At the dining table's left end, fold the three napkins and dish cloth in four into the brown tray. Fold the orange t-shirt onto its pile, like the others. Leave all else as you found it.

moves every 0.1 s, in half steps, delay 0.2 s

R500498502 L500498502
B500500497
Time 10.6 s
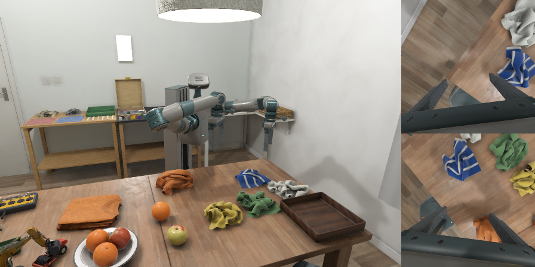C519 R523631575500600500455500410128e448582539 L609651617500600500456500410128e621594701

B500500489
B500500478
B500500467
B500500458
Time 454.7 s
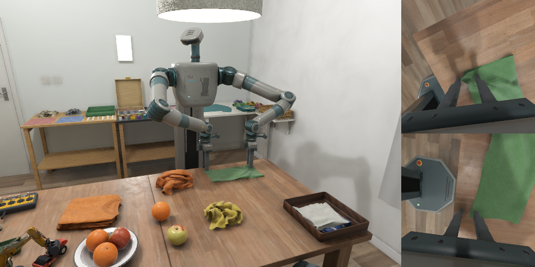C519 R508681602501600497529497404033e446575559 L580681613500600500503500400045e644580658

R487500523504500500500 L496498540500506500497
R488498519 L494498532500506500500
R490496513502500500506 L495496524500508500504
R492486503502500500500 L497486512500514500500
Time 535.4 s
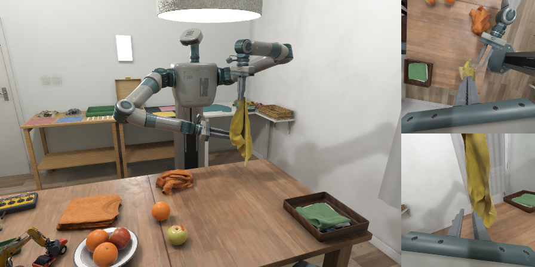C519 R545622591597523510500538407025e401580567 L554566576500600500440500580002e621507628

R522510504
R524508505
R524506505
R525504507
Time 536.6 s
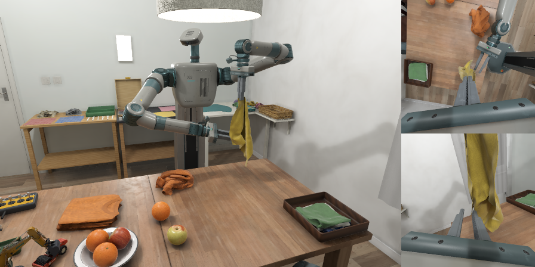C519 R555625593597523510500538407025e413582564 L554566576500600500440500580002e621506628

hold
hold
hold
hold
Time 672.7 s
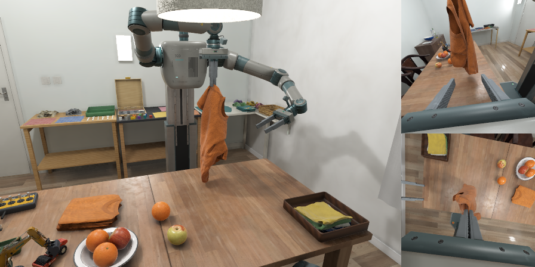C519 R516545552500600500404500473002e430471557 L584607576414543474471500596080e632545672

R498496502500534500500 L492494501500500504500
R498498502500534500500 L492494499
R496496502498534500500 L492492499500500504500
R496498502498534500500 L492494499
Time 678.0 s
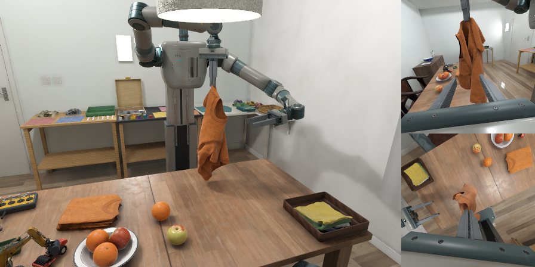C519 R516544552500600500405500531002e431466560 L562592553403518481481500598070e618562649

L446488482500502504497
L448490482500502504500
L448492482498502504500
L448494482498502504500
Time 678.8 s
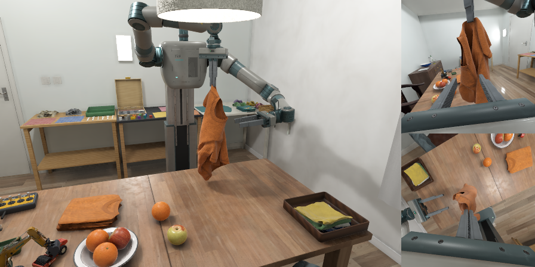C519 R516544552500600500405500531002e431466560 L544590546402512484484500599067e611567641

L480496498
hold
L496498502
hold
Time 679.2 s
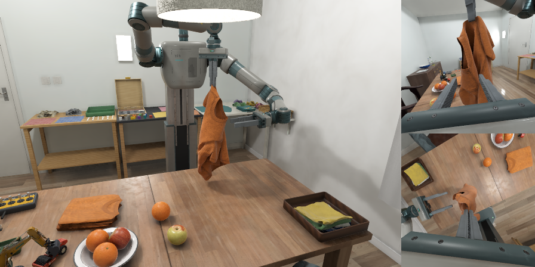C519 R516544552500600500405500531002e431466560 L540589545402511485485500599067e609567640

L498498502500498500497
L493502505506492503500e496516514
L489508509513484506500
L485512510517478508500e501534548
L485510508519474508500
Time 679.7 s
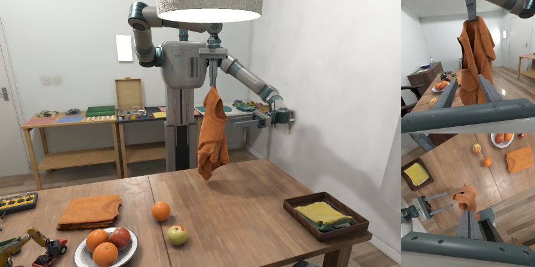C519 R516544552500600500405500531002e431466560 L540590545402510482482498598064e609569643

L483510506519474508500
L483508504519476508497
L486506500519476510497
L484504496517476510500
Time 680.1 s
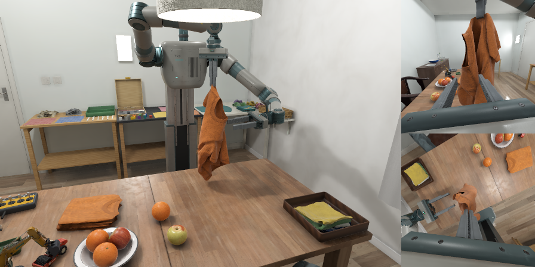C519 R516544552500600500405500531002e431466560 L537592546405509469468485594064e611574652

L484500496511482505500e494520521
L482500496e487520507
L480498496502498500500
L480498496
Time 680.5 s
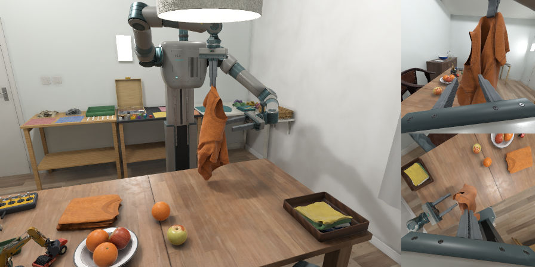C519 R516544552500600500405500531002e431466560 L535593546410508458457475587061e611576657

L478498496
L476500495
L476498495
L476498495
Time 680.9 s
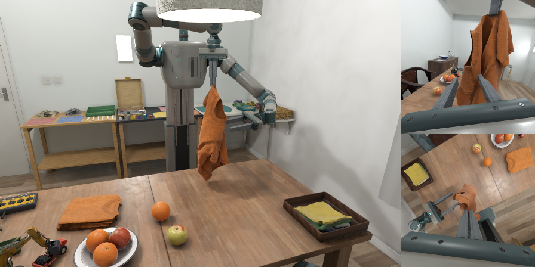C519 R516544552500600500405500531002e431466560 L532593545410508458457474587061e610578656

L475498493
L473500493
L471500491
L473500491
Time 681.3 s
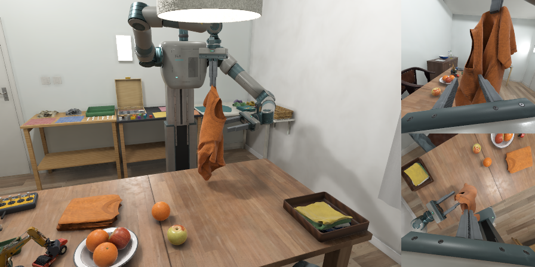C519 R516544552500600500405500531002e431466560 L528593543410508458458474587061e608579654

L481498494
hold
hold
hold
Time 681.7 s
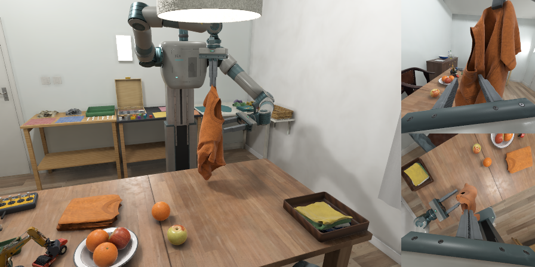C519 R516544552500600500405500531002e431466560 L524594542410508458457474587061e606580652

hold
hold
hold
hold
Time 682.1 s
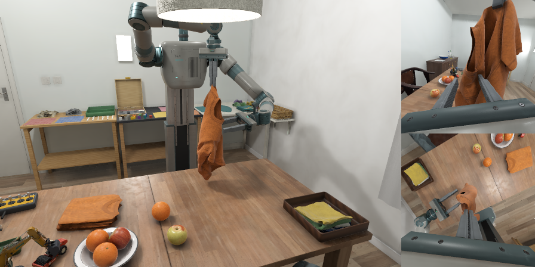C519 R516544552500600500405500531002e431466560 L524593542410508458457474587061e606580652

hold
hold
hold
hold
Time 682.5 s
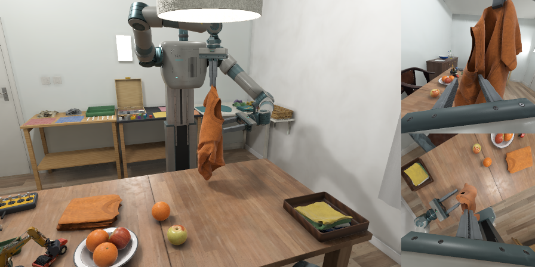C519 R516544552500600500405500531002e431466560 L524594542410508458457474587061e606580652

hold
hold
hold
hold
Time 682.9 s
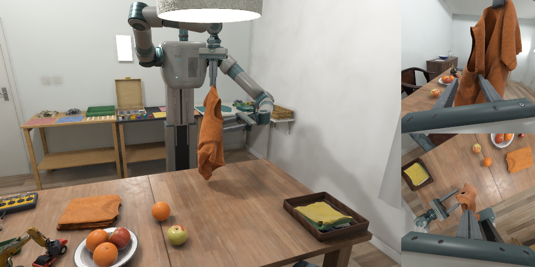C519 R516544552500600500405500531002e431466560 L524594542410508458457474587061e606580652

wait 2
L495498509500486500485
L492496515500472500467
L489494523500464500500e525500561
L485490523500462500490e526494553
L484492520500466500490
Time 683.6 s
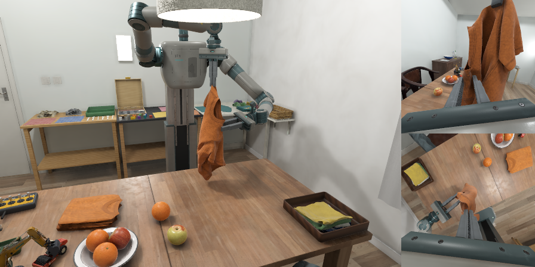C519 R516545552500600500405500531002e431466560 L524593543416508447447474581028e609580660

L482490516500472500491
L485492512500484500491
L487492509500492500495
L491494507
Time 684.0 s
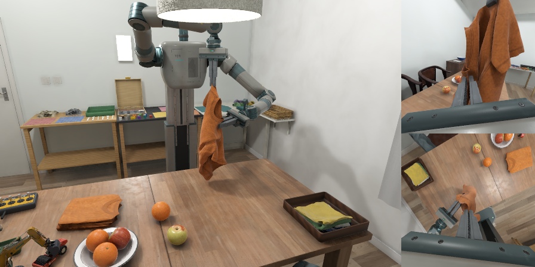C519 R516544552500600500405500531002e431466560 L521592546426508433433474570008e613578665

hold
hold
hold
hold
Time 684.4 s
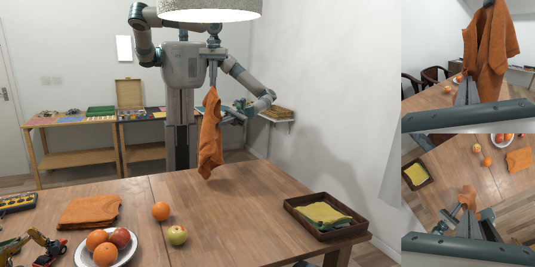C519 R516544552500600500405500531002e431466560 L521592547427508432432474569003e614577665

hold
hold
hold
hold
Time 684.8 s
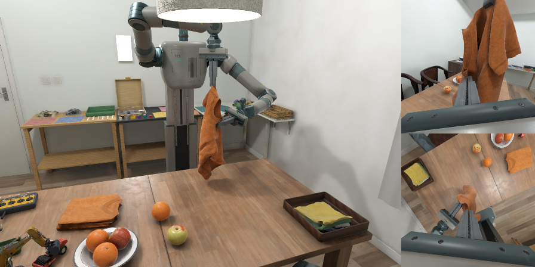C519 R516544552500600500405500531002e431466560 L521592547427508432433474569003e614577665

hold
hold
hold
hold
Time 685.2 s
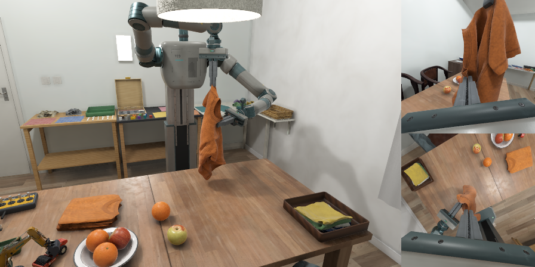C519 R516544552500600500405500531002e431466560 L521592547427508432433474569003e614577665

hold
hold
hold
hold
hold
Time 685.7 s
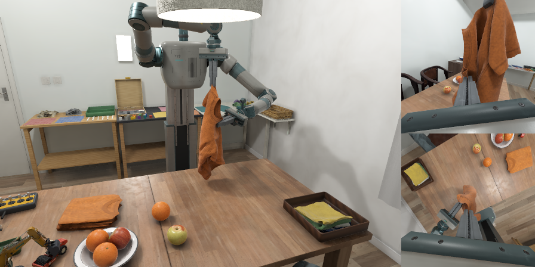C519 R516544552500600500405500531002e431466560 L521592547427508432433474569003e614577665

R490500501500488500500 L502494502499508492500
R484502498500476500500e491506495 L509490505500516484500
R480504498500468500500 L513486506500522478500
R480506498500466500500 L515484508501524476500
R478506498500466500500 L517482510501524476500
R478506498500466500500 L517480512501524476500
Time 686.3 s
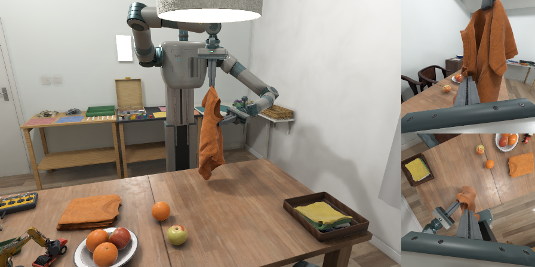C519 R514545552500600500401500517002e429467559 L522590548422515439437480575003e618569661

R478506500500464500500 L517480514501524476500
R478506500500464500500 L517478514501524476500
R478506500500462500500 L517476514503522476500
R478506500500462500500 L519476514503520474500
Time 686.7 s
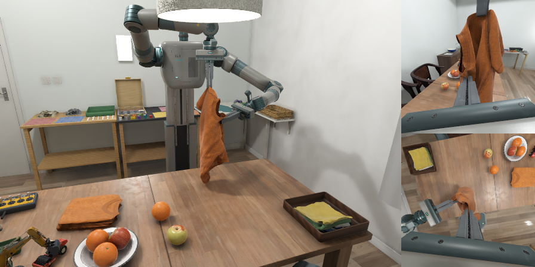C519 R510547551500600500400500496002e425470557 L526587549417526450446488584003e622559657

R476508499500462500500 L520474518505518472500
R476508499500460500500e481514494 L522472521505516470500
R476508499500460500500 L522468523505516470500e517432476
R476508499500460500500 L523468525505516472500
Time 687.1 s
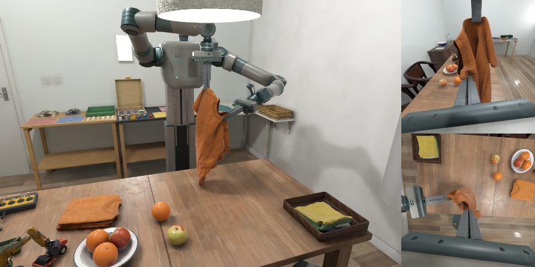C519 R507548551500600500404500473002e421473556 L530583552417540461455494589003e626549653

R476508501500460500500 L521468525507516473500
R476508501500460500500 L519468524507516473500
R478508502500460500500 L515468524507516473500
R478510502500460500500 L516468522505516470500
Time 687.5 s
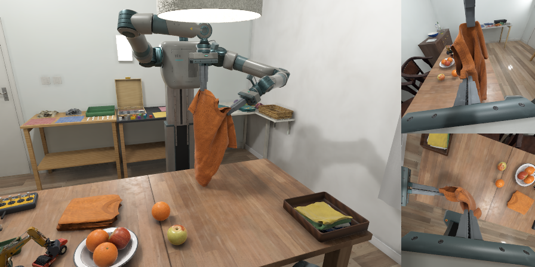C519 R503550550500600500415500447002e418475555 L535577556423557471464498593003e628538650

R478508502500460500500 L514470520507512471500
R477508503500462500500 L512470517510506469500
R479508504500462500500 L512470517510502469500
R479510506500460500500e484512496 L512470517510500469500
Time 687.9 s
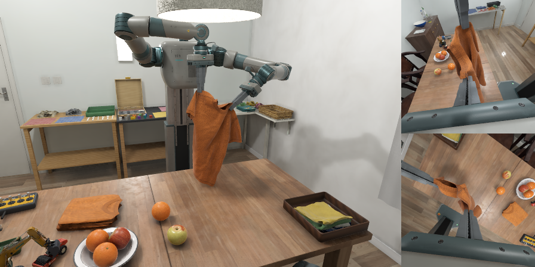C519 R500552550500600500428500430002e414478554 L538573559431569479471500596003e628530646

R479508504500460500500 L510472517510500469500
R481508504500460500500 L510470517510500469500e490446467
R481508504500460500500 L508472517510500469500e484446460
R481508506500460500500 L508474517510500469500e482448462
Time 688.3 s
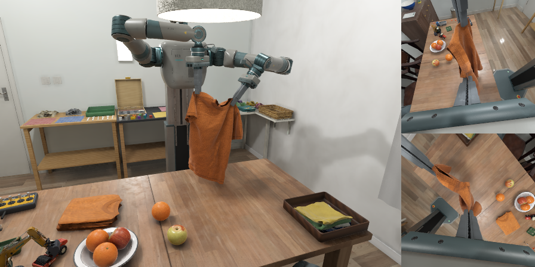C519 R497554551500600500447500415002e411480553 L540568562445582483471500596003e627520641

R481506506500460500500 L506476517510500469500
R485504504500462500500 L506476515509500471500
R485508504500462500500 L504482515509500473500
R487506505500464500500 L503482512509500475500
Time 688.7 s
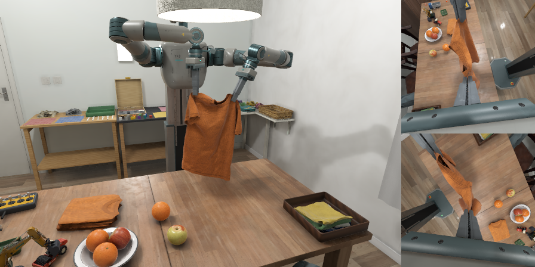C519 R494555551500600500469500405002e409482553 L542564564461591488471500596003e624511635

R487504505500466500500 L501482510507502477500
R487504505500466500500 L501482510507500477500
R489504505500466500500 L501484512507500477500
R489504505500466500500 L503484512507500477500
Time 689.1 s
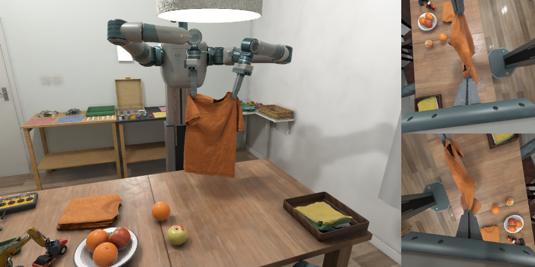C519 R492557552500600500491500400002e407484552 L543561566475597492471500596003e620506629

R489504505498466500500 L501486510506500479500
R491504505498466500500 L501486510506500479500
R491502505500466500500 L501488510508500479500
R493502505500468500500 L501488508506500479500
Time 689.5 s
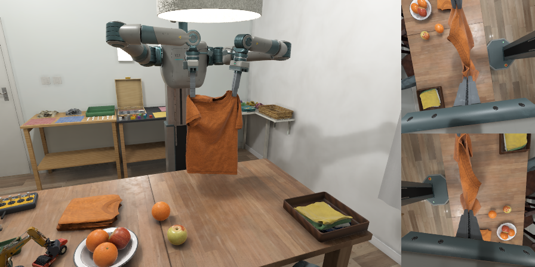C519 R491558552500600500512500401002e405486552 L543559568489599496471500596003e616500623

R494502503500478500500
L500496504503502492500
R498498502500496500500
hold
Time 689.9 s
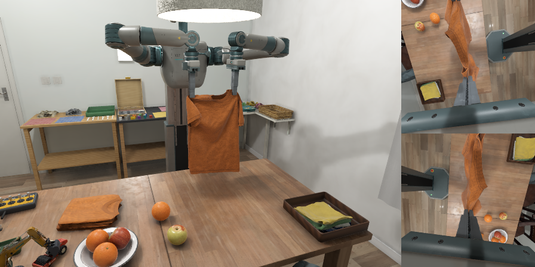C519 R490559552500600500528500404002e405487552 L544557568500600500471500596003e612497619

hold
hold
hold
hold
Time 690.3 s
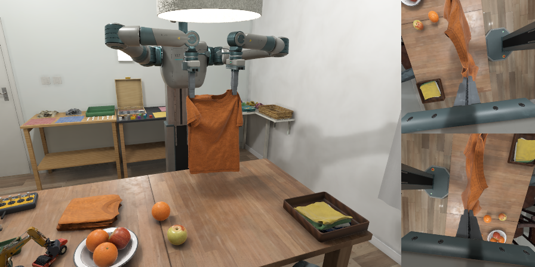C519 R490558552500600500529500404002e405487552 L544557569500600500471500596003e612497619

L500498504
hold
R500498504
hold
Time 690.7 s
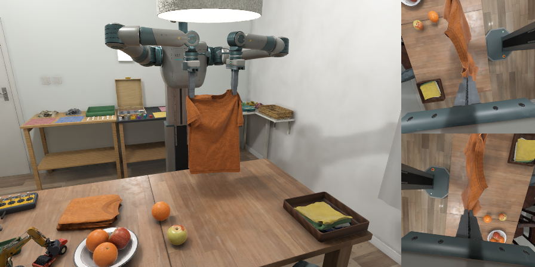C519 R490558552500600500529500404002e405487552 L544557569500600500471500596003e612497619

hold
hold
hold
hold
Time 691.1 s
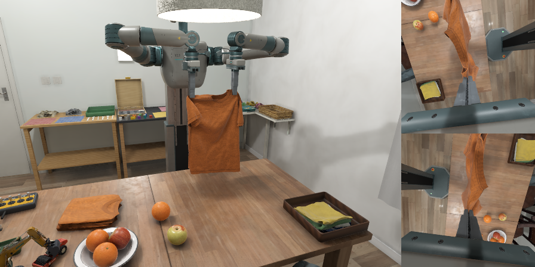C519 R490558552500600500529500404002e405487552 L544557569500600500471500596003e612497619

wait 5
R495498506500510500500 L497498508498494500500
R495498511500522500500e498492504 L499498512498486500500
R492498515500530500500 L498498516500482500500e503494506
R492498517500532500500 L498498518500482500500
R492498515500532500500 L498498518500482500500
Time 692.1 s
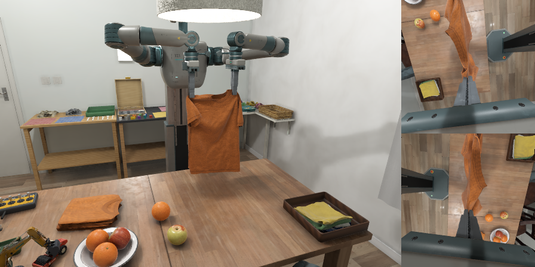C519 R489559554500600500519500402002e404486552 L544558570500600500465500594003e612497620

R492500515500532500500 L496500518500482500500
R492500515500530500500 L496500516500482500500
R492500515500532500500 L498498516500482500500
R492500515500532500500 L498498518500482500500
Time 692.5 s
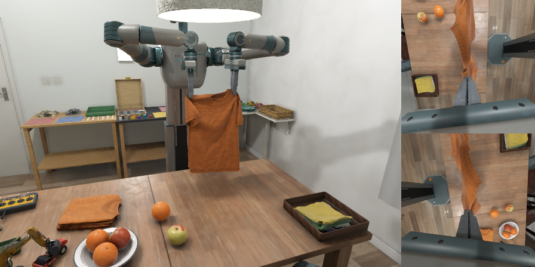C519 R488559556500600500500500400002e403485553 L544558573500600500455500589003e613496621

R492498515500532500500 L498498518500482500500
R492498515500532500500 L498498518500482500500
R490498515500532500500 L498498518500482498500
R490500515500532500500 L498498518500482498500
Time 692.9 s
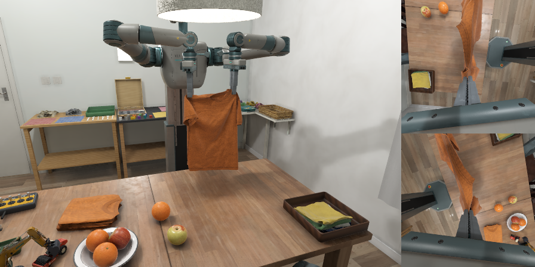C519 R487559558500600500480500402002e402484553 L544558575500600500446500584003e614496623

R490498515500532500500e498490504 L498500516500482500500
R492498515500532500500 L498500516500482500500
R492498513500530500500 L498500516500484500500
R495500511500522500500 L498498514500488500500
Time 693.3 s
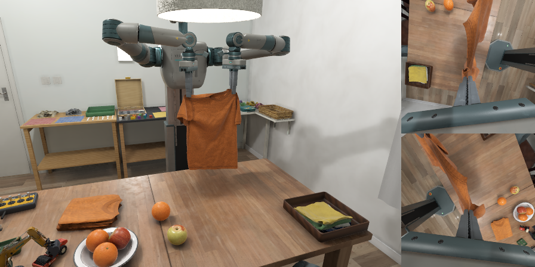C519 R486559560500600500461500408002e402482554 L544558578500600499437500578003e615496624

L497498508
hold
hold
hold
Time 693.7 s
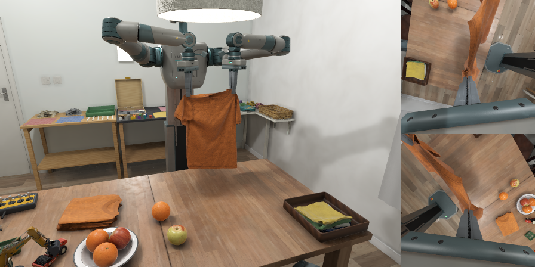C519 R486559562500600500453500412002e401482554 L543558579500600499433500574003e615495624

hold
hold
hold
hold
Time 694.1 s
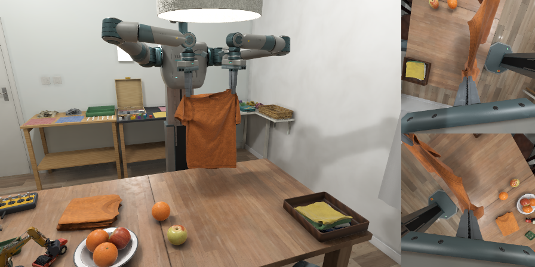C519 R486559562500600500453500412002e401482554 L543558579500600499433500574003e615495624

hold
hold
hold
hold
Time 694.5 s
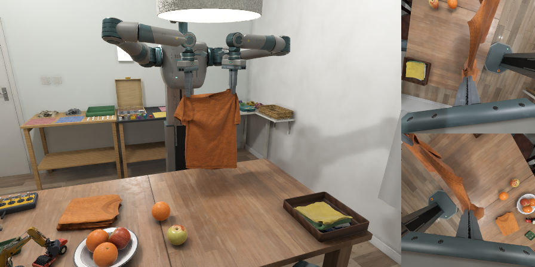C519 R486559562500600500453500412002e401482554 L543558579500600499433500574003e615495624

hold
hold
hold
hold
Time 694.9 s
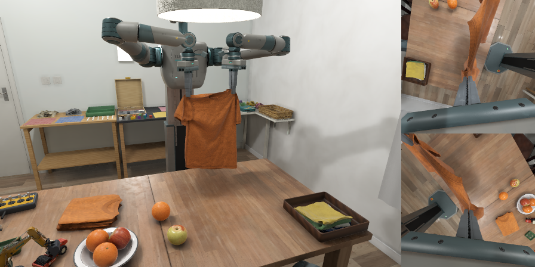C519 R486559562500600500453500412002e401482554 L543558579500600499433500574003e615495624

hold
hold
hold
hold
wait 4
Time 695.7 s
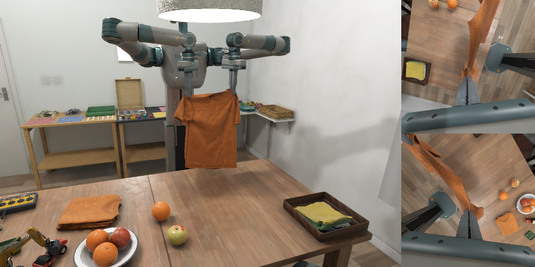C519 R486559562500600500453500412002e401482554 L543558579500600499433500574003e615495624

hold
R491498525504500502500 L491498525504490498500
R485498547506500503500 L485498547506480499500
R479498562508500503500 L479498562508472499500
R478496566510500503500 L476498566510470501500e502490504
R478496566510500503500 L476498566510470501500
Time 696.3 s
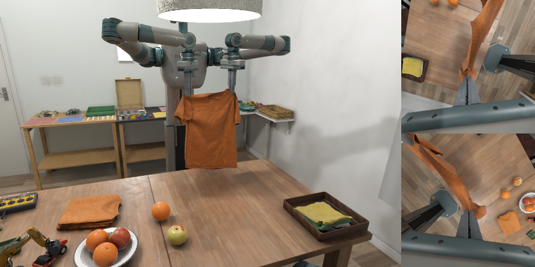C519 R484559567499600502453502412002e401482554 L542558585500600502426499567003e615495624

R481498562510500503500 L479498562510470501500
R481500560510500503500e500494502 L479498560510470499500
R481500560510500503500e502494502 L479498558512468499500
R481498558510500503500e500498500 L479500558512470499500
